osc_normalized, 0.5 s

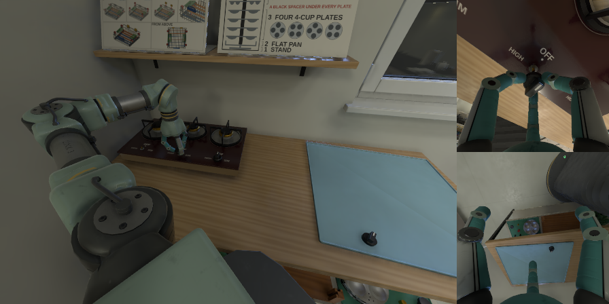R 346 -319 303, 0 0 -100, 0 100 0, 142, tips 0 -82 147, 71 41 147, -71 41 147. L 263 625 109, 0 0 -100, 93 37 0, 31, tips 0 25 145, 19 -10 145, -21 -11 145. Base. Head 50 40. Camera 77 67 557, 49 59 -65, 77 -64 0

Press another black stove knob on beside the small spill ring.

[0.000, 0.000, 0.000, 0.000, 0.000, 0.000, -1.00, 0.000, 0.000, 0.000, 0.000, 0.000, 0.000, 0.000, 0.000, 0.000, 0.005, 0.031, -0.046, 0.000, 0.000, 0.000, 0.78, 0.000, 0.000, 0.000, 0.000, 0.000, 0.000, 0.006, 0.001, -0.006, 0.000, 0.000, 0.000, 0.000, 0.000]
